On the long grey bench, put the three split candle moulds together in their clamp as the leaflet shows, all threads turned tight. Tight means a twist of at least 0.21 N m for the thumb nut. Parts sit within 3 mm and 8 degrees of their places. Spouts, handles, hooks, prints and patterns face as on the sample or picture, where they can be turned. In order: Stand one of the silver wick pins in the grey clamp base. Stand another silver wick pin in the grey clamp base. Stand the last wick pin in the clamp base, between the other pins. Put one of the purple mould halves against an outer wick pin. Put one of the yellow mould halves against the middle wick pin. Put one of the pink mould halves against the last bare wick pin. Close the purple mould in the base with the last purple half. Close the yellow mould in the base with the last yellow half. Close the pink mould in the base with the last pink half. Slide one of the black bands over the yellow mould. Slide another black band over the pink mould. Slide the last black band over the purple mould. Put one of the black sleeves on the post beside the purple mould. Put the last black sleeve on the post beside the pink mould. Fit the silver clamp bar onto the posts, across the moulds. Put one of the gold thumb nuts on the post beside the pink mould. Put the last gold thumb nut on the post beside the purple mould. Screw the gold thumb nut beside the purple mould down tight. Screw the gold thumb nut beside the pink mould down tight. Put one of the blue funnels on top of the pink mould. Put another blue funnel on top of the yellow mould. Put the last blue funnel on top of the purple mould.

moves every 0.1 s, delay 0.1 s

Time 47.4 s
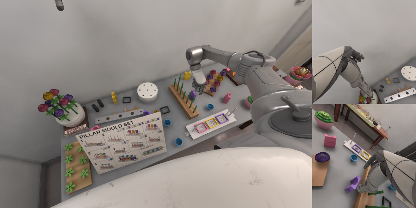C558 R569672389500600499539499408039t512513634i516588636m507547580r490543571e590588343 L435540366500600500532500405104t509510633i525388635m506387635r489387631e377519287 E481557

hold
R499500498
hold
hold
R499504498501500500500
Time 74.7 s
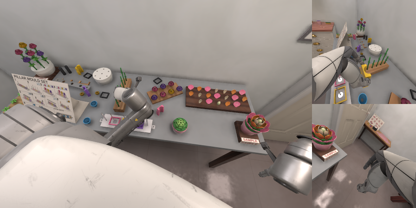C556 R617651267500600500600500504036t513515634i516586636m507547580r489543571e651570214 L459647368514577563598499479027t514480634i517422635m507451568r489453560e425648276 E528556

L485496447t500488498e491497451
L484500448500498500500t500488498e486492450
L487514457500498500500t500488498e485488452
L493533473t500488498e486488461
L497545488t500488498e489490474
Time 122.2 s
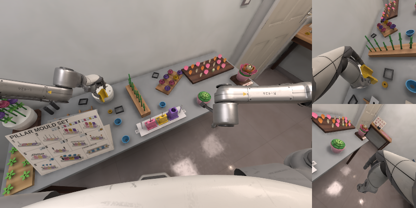C556 R579651326500600500581500559036t513515634i516586636m507547580r489543571e638570301 L423649373500600500461500408028t513481634i516422636m507452568r489453560e365547295 E494555

L553488488500514500500t500488498i502513497
L553488487500514499500t500488498
L553489487499513499500t500488498e524490524
L553490487499513500500t500488498e528489526
L553491488500513500500t500488499i501512498e530491526
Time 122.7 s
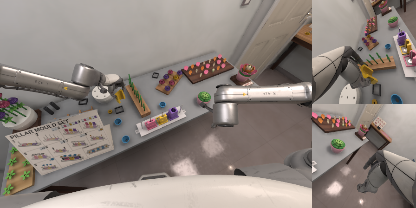C556 R579651326500600500581500559036t513515634i516586636m507547580r489543571e638571301 L452644367500600500439500421028t513481634i517423635m507452568r489453560e374543306 E494555

L553492488500513500500t500488499e532494525
L552492488500514500500t500487498e533495524
L552494487500514499500t500487498e535497523
L553495487500513499500t500487498
L553499487500513500500t500488498
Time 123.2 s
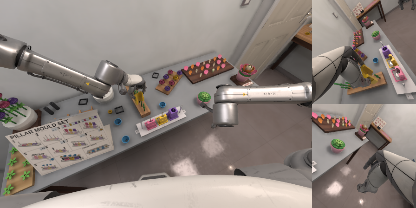C556 R579651326500600500581500559036t513515634i516586636m507547580r489543571e638570301 L481640361499600500421499439028t513481634i516423636m507452568r489453560e391539318 E494555

L553501487500513500500t500488498
L551508488500513499500t500487498
L546517489500512499500t500487498
L531531491500508499500t500487498
L515543495500504499500t500487498
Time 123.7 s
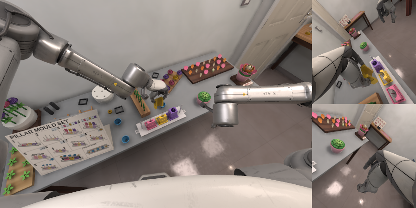C556 R579651326500600500581500559036t513515634i516586636m507547580r489543571e637570301 L507646355499600499409499458028t513481634i516423636m507452568r489453560e412542329 E494555

L504548497t500487498e507548501
L498545498t500487498
L497540498501500500500t500487498
L498534499t500487498
L499527499t500487498
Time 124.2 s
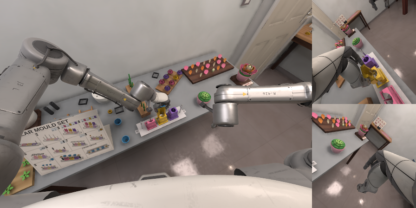C556 R579651326500600500581500559036t513515634i516586636m507547580r489543571e638570301 L510669354499600499408499461028t513481634i516423636m507452568r489453560e418564329 E494555

L499520499t500487498
L499510498t500487498
Lt500487498
L499499499t500487498
L499499499t500487498
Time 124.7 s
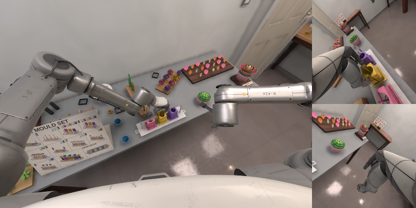C556 R579651326500600500581500559036t513515634i516586636m507547580r489543571e637570301 L510677354499600500408499461028t513481634i516423636m507452568r489453560e418574328 E494555

Lt500487498
Lt500487498
L498499500t500487498
Lt500487498
L498499500t500487498
Lt500487498
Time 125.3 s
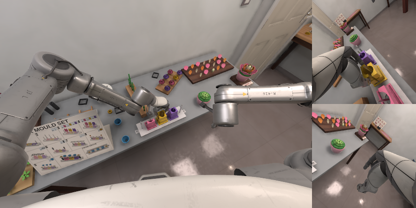C556 R579651326500600500581500559036t513515634i516586636m507547580r489543571e637570301 L509677354499600500408499461028t513481634i516423636m507452568r489453560e418574328 E494555

Lt500487498
Lt500487498
L500499498t500487498
L501501496500499499500t500487498
L501504495501498499500t500487498
L500506497501499499500t500487498
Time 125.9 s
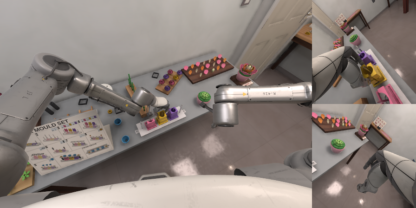C556 R579651326500600500581500559036t513515634i516586636m507547580r489543571e637570301 L510677354500600500409500460028t513481634i516423636m507452568r489453560e417575327 E494555

L500506498t500487498
L500505498t500487498
L499504499t500487498
Lt500487498
Lt500488498
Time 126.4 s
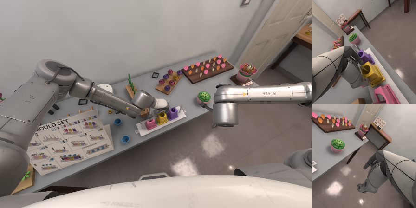C556 R579651326500600500581500559036t513515634i516586636m507547580r489543571e637570301 L510680354501600500409501459028t513481634i516423636m507452568r489453560e417579326 E494555

Lt500488498
Lt500488498
Lt500493499i501507499
Lt500499500i500501500
Lt500501500i500499500
hold
Lt500501500i500499500
Lt500501500i500499500
Lt499504500i500495500
Lt499507500i500490500m500501505r500502505
Lt499505500m500502508
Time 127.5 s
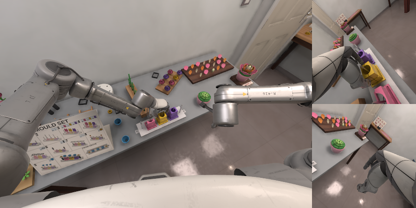C556 R579651326500600500581500559036t513515634i516586636m507547580r489543571e637570301 L510681354501600501409501459034t513485634i516418636m507452568r489453560e417579326 E494555

Lt500502500m500502508r500501506
Lt500499500i500499500m500500507r500501506
Lt500498500r500501505
Lm500499503r500501504
hold
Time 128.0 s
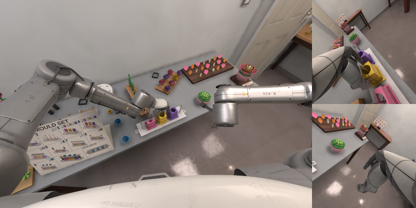C556 R579651326500600500581500559036t513515634i516586636m507547580r489543571e637570301 L510681354501600501409501459039t512487634i516411636m507453579r489456570e417579326 E494555

L499497498
L499491498
L498483499
L497473500
L489468501
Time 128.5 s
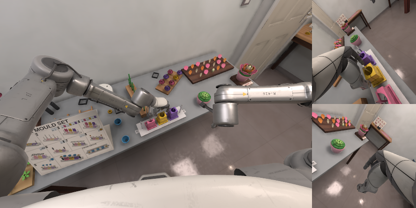C556 R579651326500600500581500559036t513515634i516586636m507547580r489543571e637570301 L510676353501600501409501459039t512487634i516411636m507453580r489456571e416576327 E494555

L472468505500499500500
L458473507499498500500
L450479508499498500500
L447485507
L446489506500498500500
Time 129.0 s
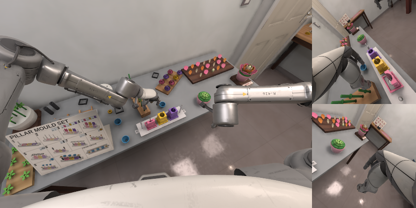C556 R579651326500600500581500559036t513515634i516586636m507547580r489543571e637570301 L491661357501600501410501457039t512487634i516411636m507453580r489456571e403561325 E494555

L446492505
L446494504499498500500
L446495503499498500500
L446496501500498501500
L446497500500498501500
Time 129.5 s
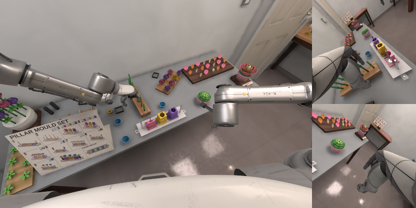C556 R579651326500600500581500559036t513515634i516586636m507547580r489543571e638570301 L463658360501600500411501454039t512487634i516411636m507453580r489456571e384552315 E494555

L445498499
L445499498500498500500
L446499497500498500500
L446500495499498500500
L446501494499498501500e483496480
